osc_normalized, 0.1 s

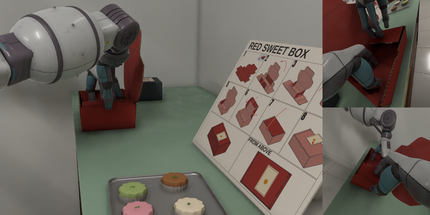R 712 63 91, 0 12 -99, 5 99 12, 45, tips 21 25 153, 30 90 154, 6 91 154. L 712 222 23, 0 0 -100, -70 71 0, 52, tips 21 -22 153, 30 -96 154, 6 -93 154. Base. Camera 616 -917 318, 25 94 -25, 97 -25 0

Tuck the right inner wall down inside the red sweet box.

[-0.003, 0.000, -0.011, 0.000, 0.000, 0.000, 0.22, 0.000, 0.000, 0.000, 0.000, 0.000, 0.000, 0.000, 0.000, 0.000, 0.000, 0.000, 0.000, 0.000, 0.000, 0.000, 0.17, 0.000, 0.000, 0.000, 0.000, 0.000, 0.000, 0.000, 0.000, 0.000, 0.000, 0.000, 0.000]
